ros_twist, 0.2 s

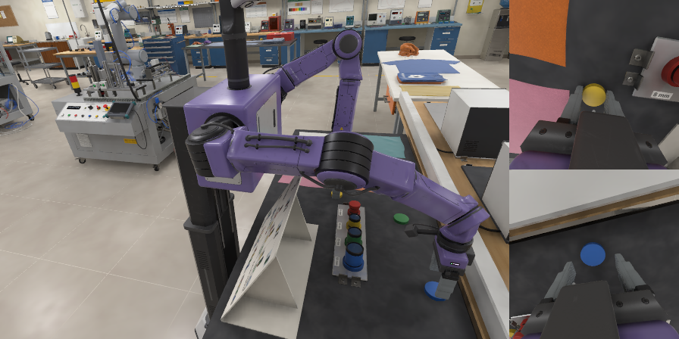R 611 -159 852, 0 0 -100, -1 -100 0, 76. L 327 235 814, 0 0 -100, -1 -100 0, 42. Base. Camera 369 -780 1502, -31 81 -50, 95 31 -7

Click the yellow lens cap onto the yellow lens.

right_twist: {linear: {x: 0.000, y: 0.000, z: 0.000}, angular: {x: 0.00, y: 0.00, z: 0.00}}
right_gripper: {position: 0.076}
left_twist: {linear: {x: 0.000, y: 0.003, z: 0.003}, angular: {x: 0.00, y: 0.00, z: 0.00}}
left_gripper: {position: 0.034}
cmd_vel: {linear: {x: 0.000, y: 0.000}, angular: {z: 0.00}}
